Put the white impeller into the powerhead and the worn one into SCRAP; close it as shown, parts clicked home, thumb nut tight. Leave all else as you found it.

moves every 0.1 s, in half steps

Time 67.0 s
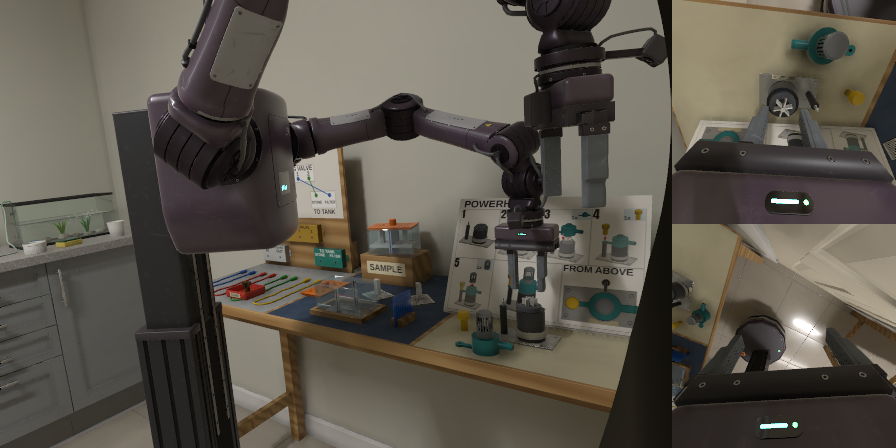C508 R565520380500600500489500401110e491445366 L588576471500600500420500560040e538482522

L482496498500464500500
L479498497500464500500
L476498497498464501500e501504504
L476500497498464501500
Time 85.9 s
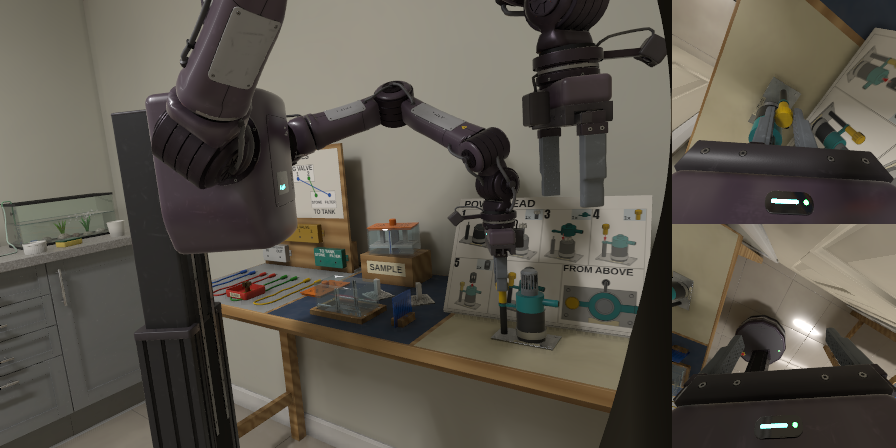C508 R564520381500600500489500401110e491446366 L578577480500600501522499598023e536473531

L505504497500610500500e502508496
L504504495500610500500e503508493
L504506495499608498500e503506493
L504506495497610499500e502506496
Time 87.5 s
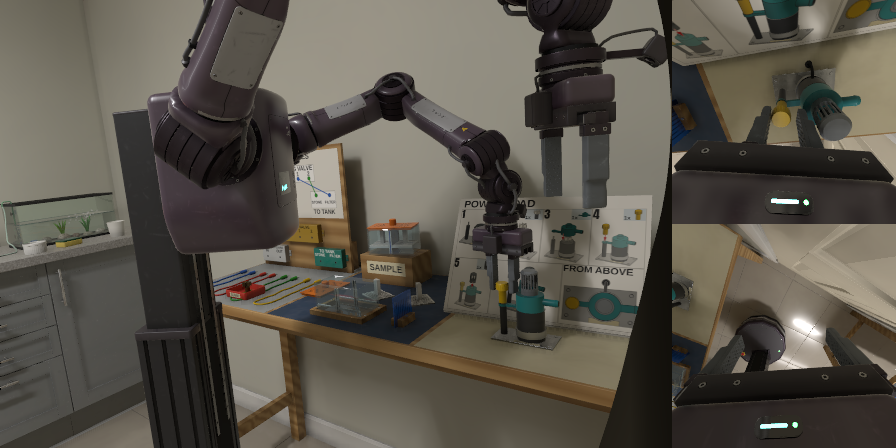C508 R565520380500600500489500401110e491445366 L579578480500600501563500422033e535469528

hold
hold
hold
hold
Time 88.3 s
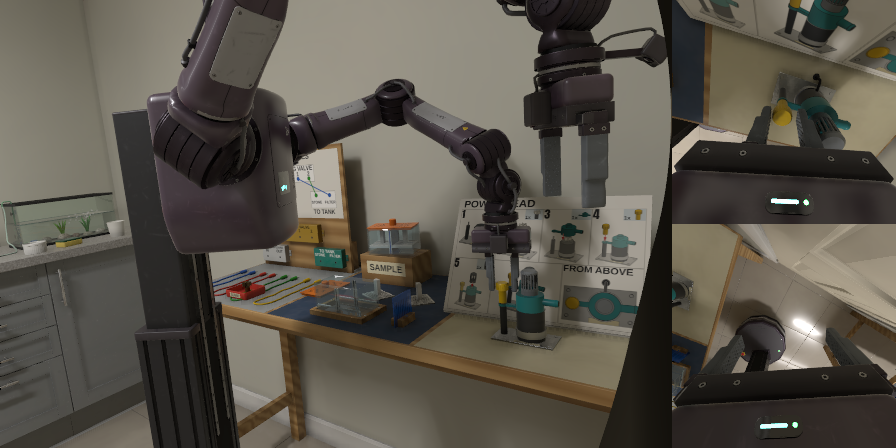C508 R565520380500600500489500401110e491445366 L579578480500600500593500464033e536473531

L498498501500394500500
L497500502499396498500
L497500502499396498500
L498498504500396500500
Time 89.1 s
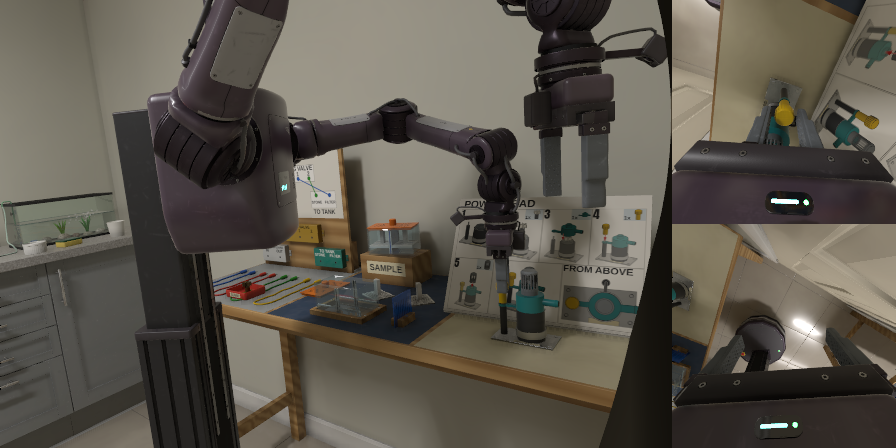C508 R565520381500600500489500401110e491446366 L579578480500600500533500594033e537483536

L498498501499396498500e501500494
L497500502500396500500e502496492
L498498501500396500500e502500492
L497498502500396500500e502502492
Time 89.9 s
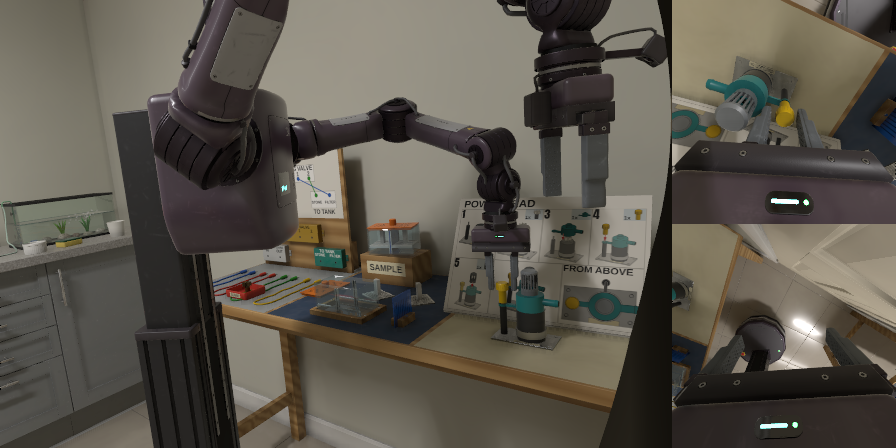C508 R565520381500600500489500401110e491446366 L579578480500600500409500541033e537483536

L498498501500394500500
L498498501500396500500e501500494
L498498504500396500500
L497496502501396497500e501498494
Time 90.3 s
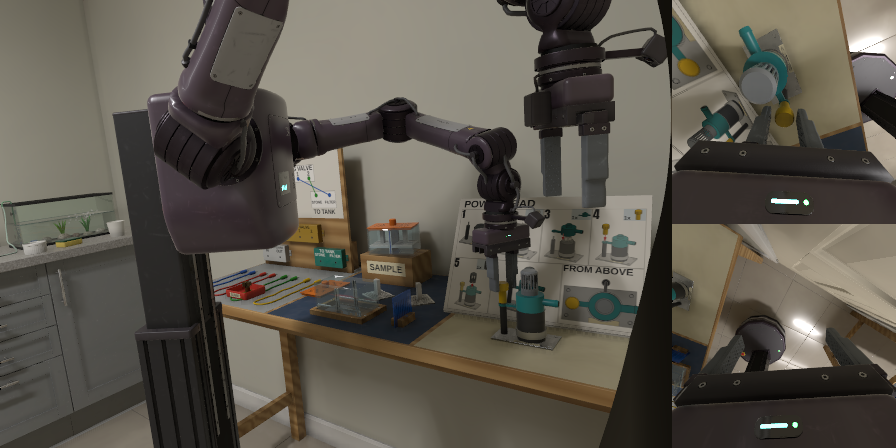C508 R565520381500600500489500401110e491445366 L579578480500600500411500455033e537483536

L497500502500396500500e501502494
L498498501500402500467e502500492
L497500502500438500500
L498498501499478498500e502498492
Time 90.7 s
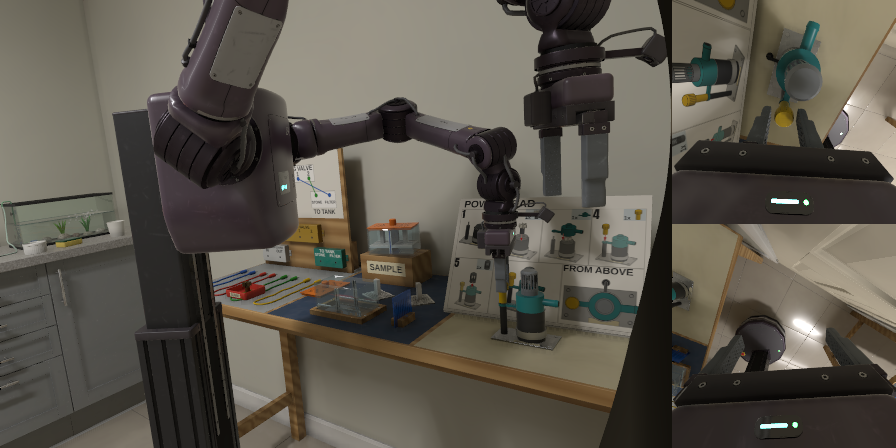C508 R565520381500600500489500401110e491445366 L579578480500600501457501410033e537483536

hold
hold
L497498502
hold
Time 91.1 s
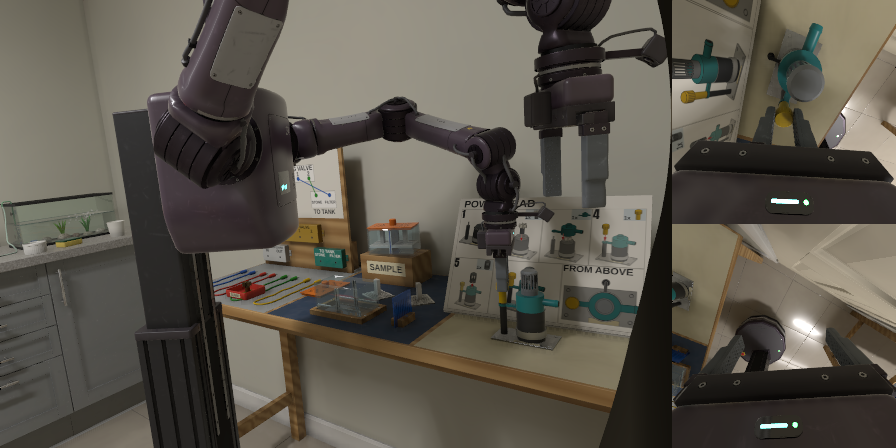C508 R565520380500600500489500401110e491445366 L579578480500600500459500409023e537482536

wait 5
L495498503
hold
hold
L495498503501544502500
L495498503501588502500
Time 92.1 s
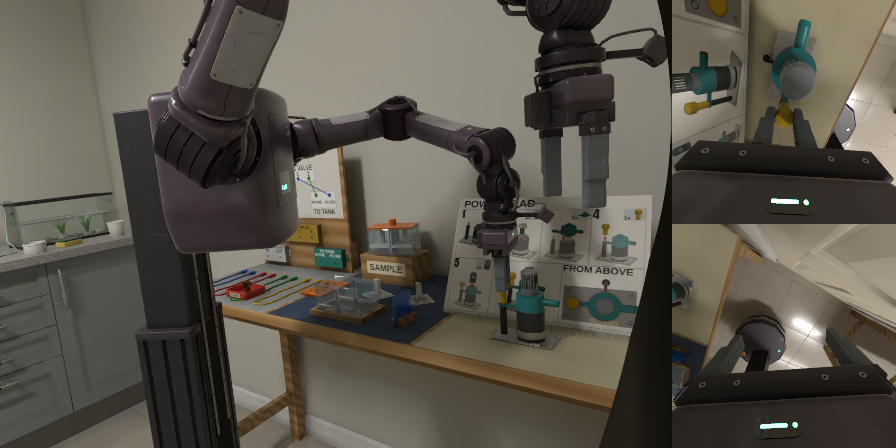C508 R565520380500600500489500401110e491445366 L579578480501600500439501421023e537482536

L495498503500604500500e499476484
L495498503501606502500
L496498505501606502500
L498498504501606502500e497474478
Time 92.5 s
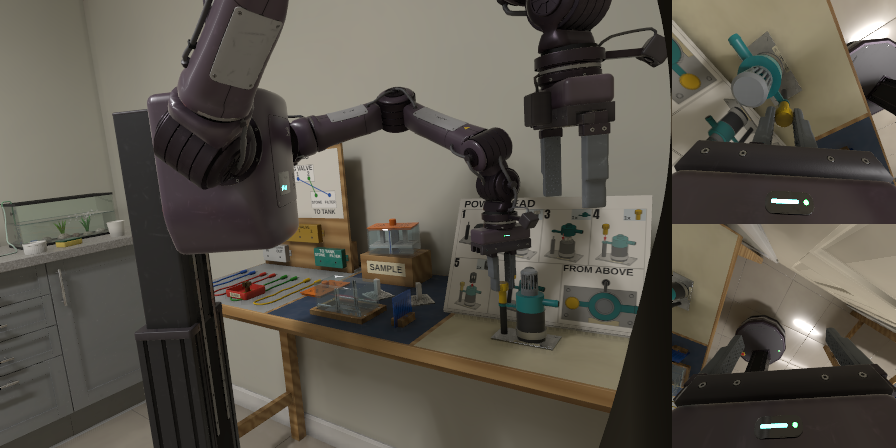C508 R565520380500600500489500401110e491445366 L579578480500600500403500478023e536476534

L498498504501606502500e498480479
L498498504501604502500
L498498504502604499500e502502492
L498498504502604499500
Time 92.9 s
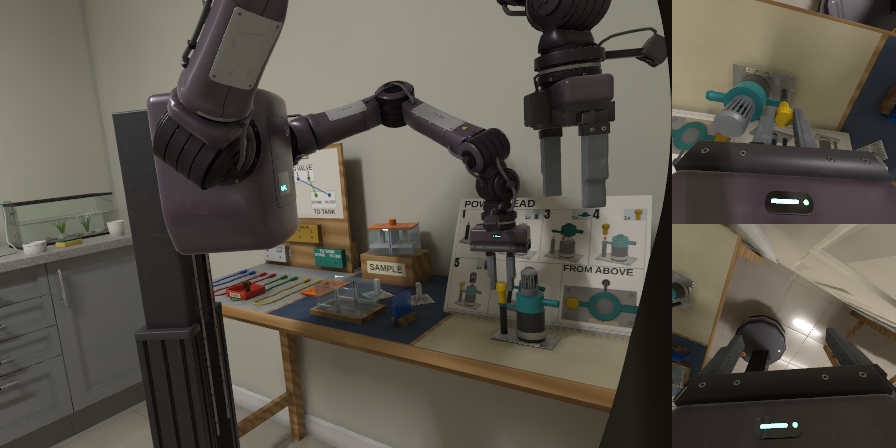C508 R565520380500600500489500401110e491446366 L578578480500600500422500562023e536473532

L499498506501604502500e503506493
L499498503502606499500e503510498
L499498503502604499500
L499498503500604500500e502502492
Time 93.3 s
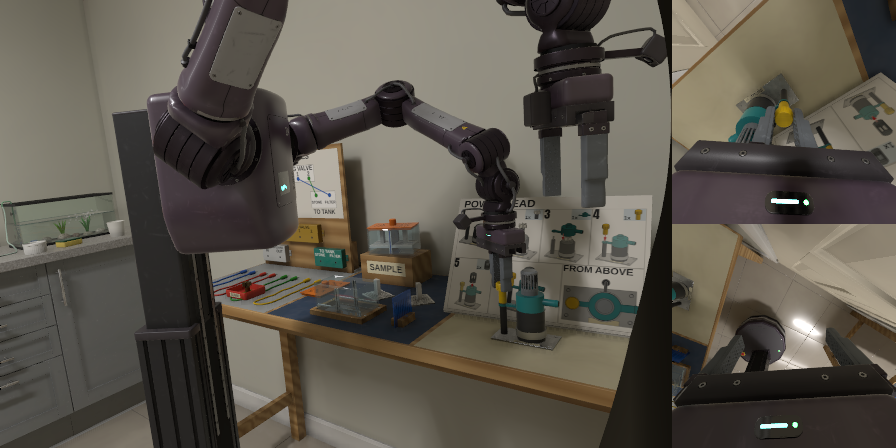C508 R565520381500600500489500401110e491445366 L578578480500600500490500599023e536473532

L499498503500606500500e502506496
L499498503500604500500e502502492
L501498502502604499500e502502492
L500498500502604499500e503508493
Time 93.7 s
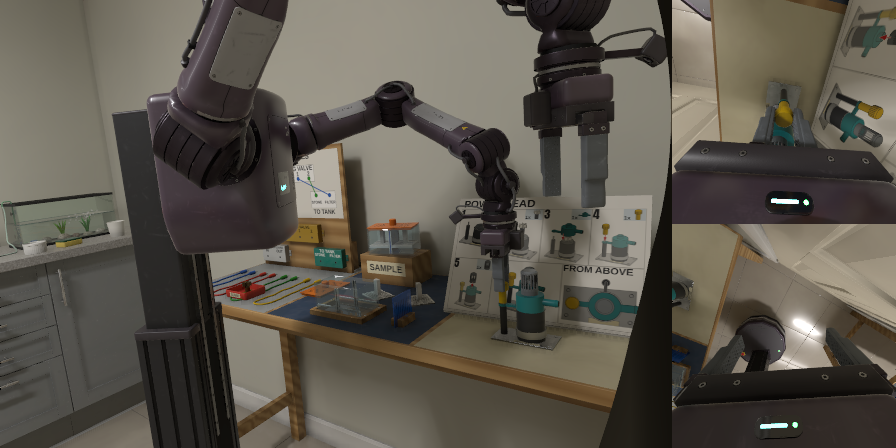C508 R565520381500600500489500401110e491446366 L578578480500600500556500583023e536473532

L500498500500604500500
L500498500500606500500e503506493
L500498500502606499500
L500500500500604500500e502502492
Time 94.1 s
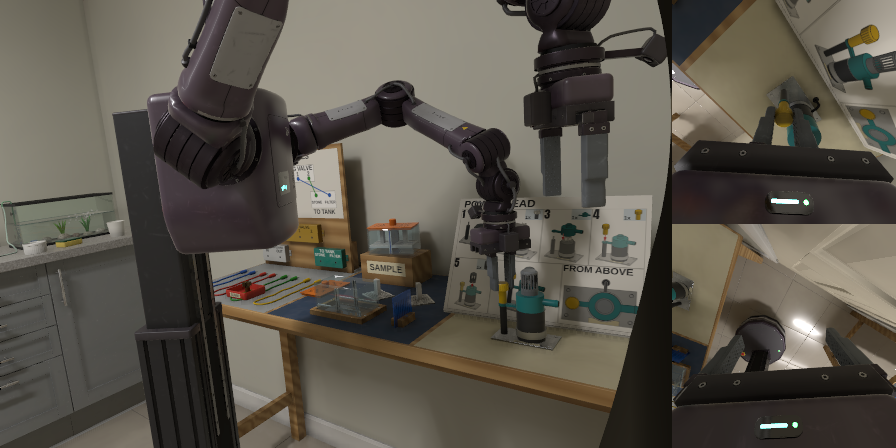C508 R565520381500600500489500401110e491445366 L579578481500600500600500508023e536473532

L497500499500604500500e503506493
L497500499500604500500e502502492
L497500499500606500500
L497500499500598500510
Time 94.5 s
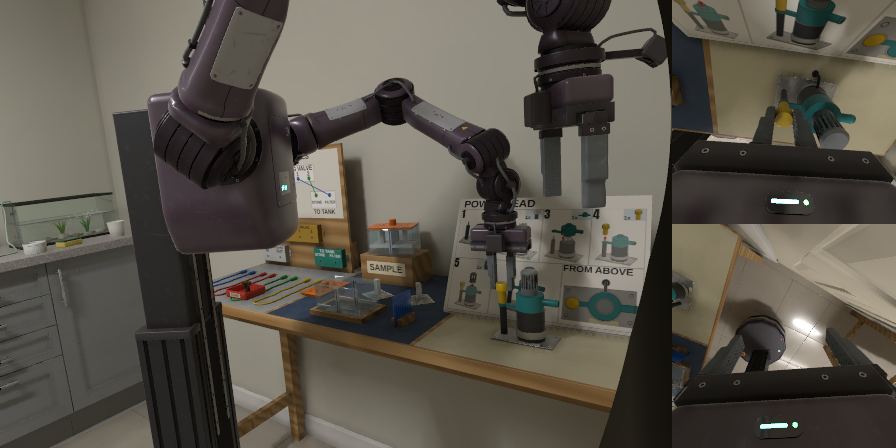C508 R565520381500600500489500401110e491446366 L579578481500600500576500435023e535472531

L497500499500562500500
L496500501500522500500
L496500501500504500500
hold
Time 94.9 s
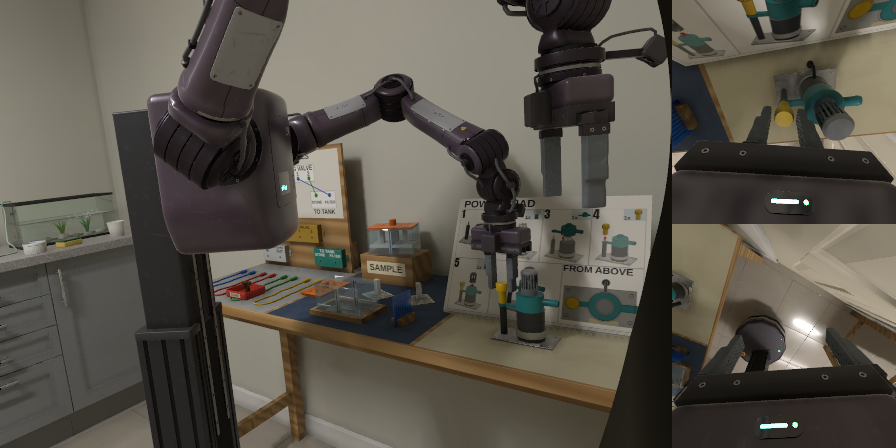C508 R565520380500600500489500401110e491446366 L579578480500600500563500422033e535470530

hold
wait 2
L498498501500456500500
L498498501500412500500
L498498504500396500500
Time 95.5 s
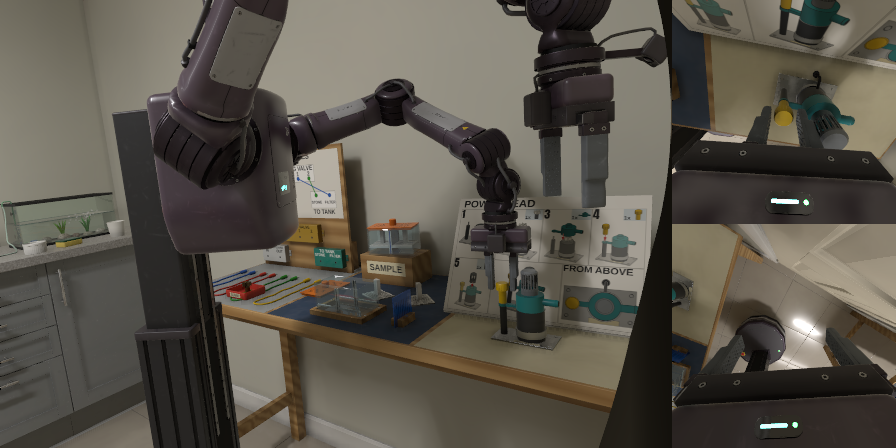C508 R565520380500600500489500401110e491445366 L579578480500600500589500455033e536472531

L498498504500394500500
L498498501499394498500
L498500501501396497500
L497500502500396500500
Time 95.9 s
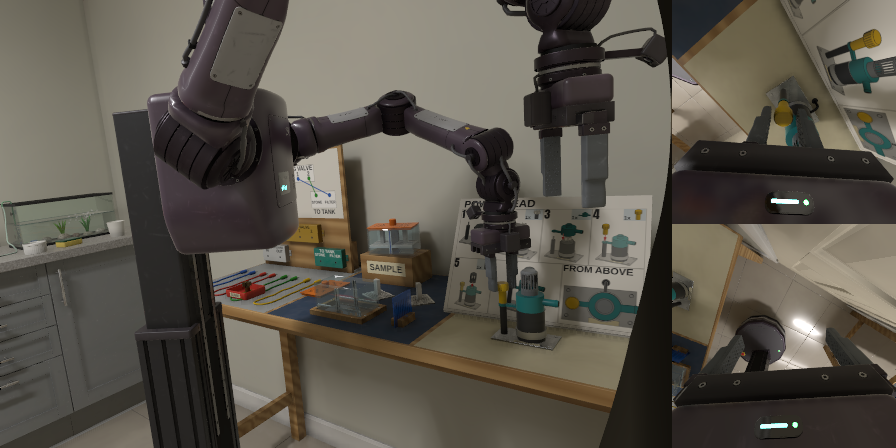C508 R565520381500600500489500401110e491445366 L579578480500600500594499533033e536478535

L496498501500396500500
L498498501500396500500
L498498501499396498500e502510496
L498500501499396498500
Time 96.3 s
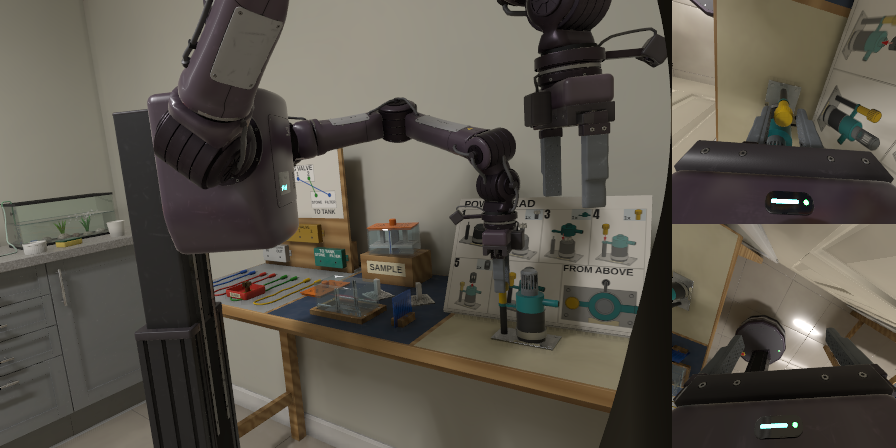C508 R565520381500600500489500401110e491445366 L579578480500600500543500590033e537483536

L498498501500396500500e502502492
L497500502500396500500e502500492
L497496499499396498500e502498492
L497498502500396500500e501502494
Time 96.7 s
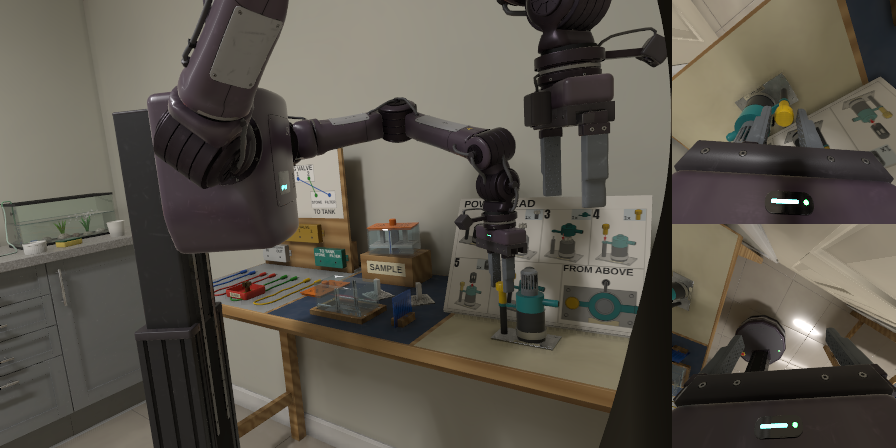C508 R565520380500600500489500401110e491445366 L579578480500600500465500594033e537483536

L498498501500396500500e502500492
L498498501500396500500e502502492
L498498501500396500500e502500492
L497500502500396500500
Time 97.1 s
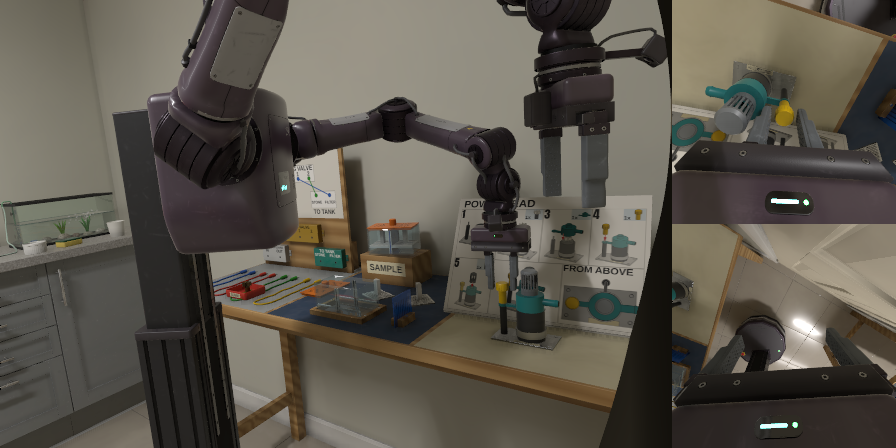C508 R565520381500600500489500401110e491445366 L579578480500600500409500542033e537482536

L497498502500396500500e501502494
L497500502500394500500
L498496501499394498500e502498492
L497498502500396500500e502498492
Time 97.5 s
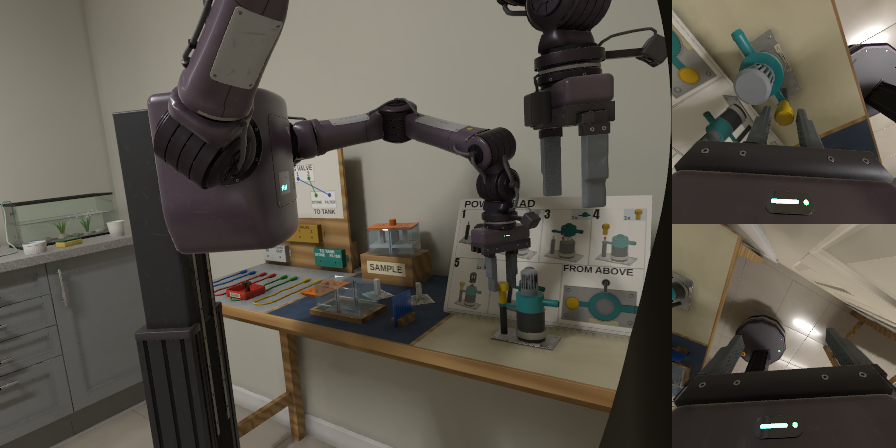C508 R565520381500600500489500401110e491445366 L579577480500600500407500463033e537483537

L498498501500396500500e502500492
L497500502500396500500e501502494
L498498501499402498467e502500492
L498498501500438500500
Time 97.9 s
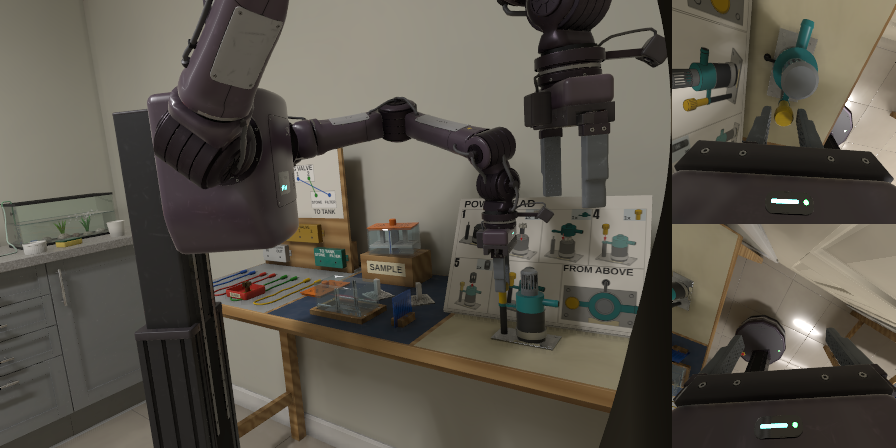C508 R565520381500600500489500401110e491445366 L579578480500600500455500411033e537482536

L497498502500478500500
L497500502
hold
hold
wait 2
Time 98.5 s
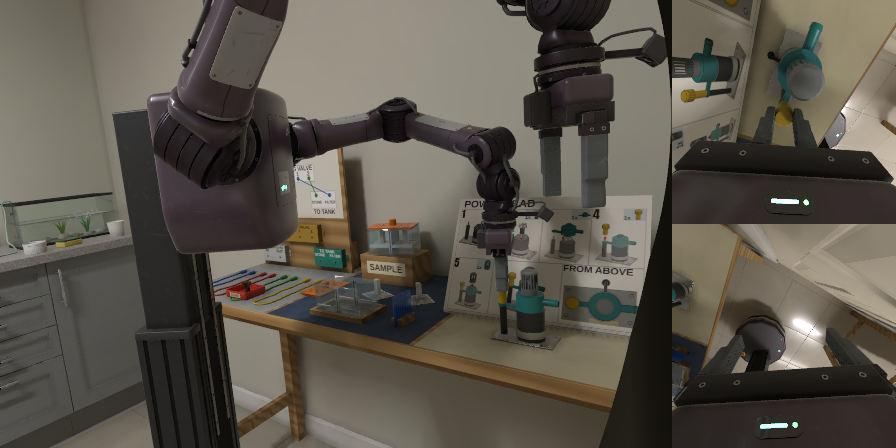C508 R565520380500600500489500401110e491445366 L579577480500600500459500409023e537483536

L498500501500544500500
L498500501500588500500e500480486
L498500501500604500500
L498500501500604500500
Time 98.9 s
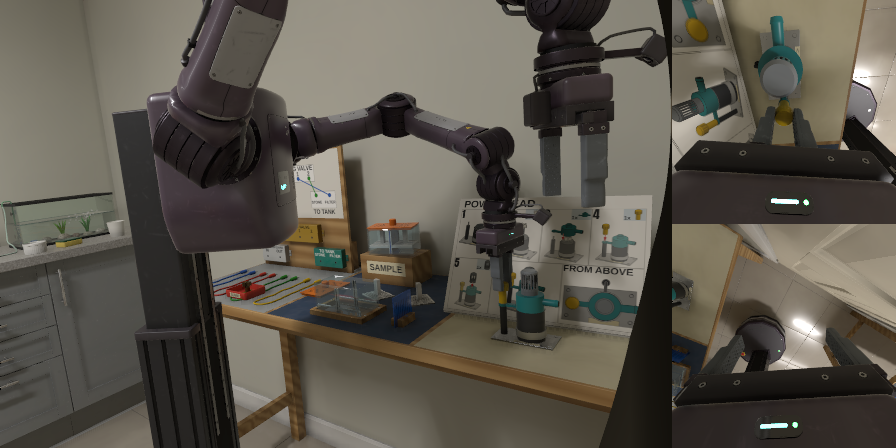C508 R565520381500600500489500401110e491445366 L579577480500600500419500442023e537479535

L498500501500604500500e498476482
L498500501500604500500
L498500501500606500500
L498500501500606500500e500492488
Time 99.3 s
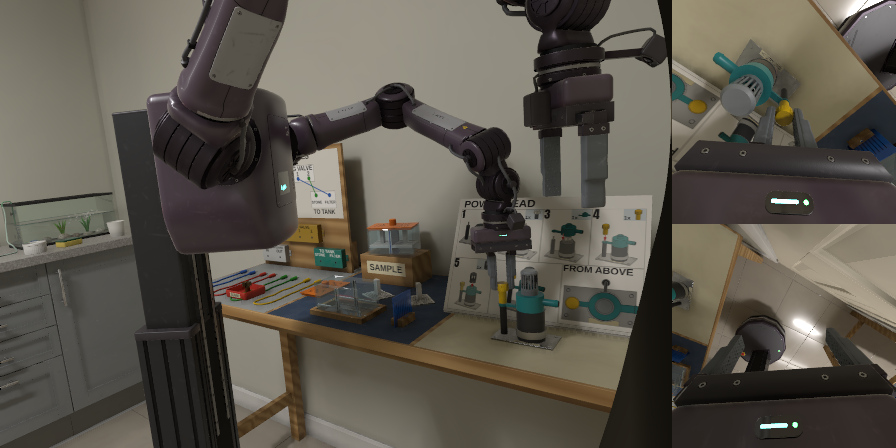C508 R565520381500600500489500401110e491446366 L579577480500600500400500507023e536474532

L498500501500604500500e503506493
L498500501500604500500
L498500501501604502500e502502492
L498500501503604501500e503508493
